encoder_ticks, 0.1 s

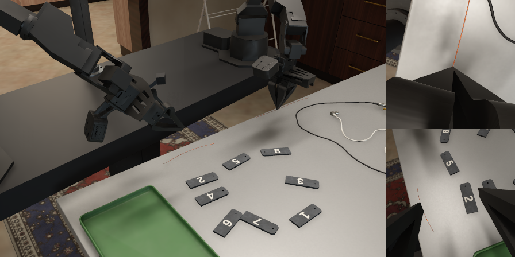R joints 42 1 122 48 24 110, 345 -127 149, 25 64 -73, 95 -31 6, 54. L joints 38 16 108 6 53 -56, 368 212 61, 0 -10 -99, 100 0 0, 0. Camera 824 -529 535, -61 58 -54, 69 72 0
2530,2057,3436,2590,2321,3303,54,2476,2231,3276,2114,2647,1410,0

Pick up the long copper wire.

2530,2057,3436,2590,2321,3303,54,2440,2232,3322,2221,2578,1286,0
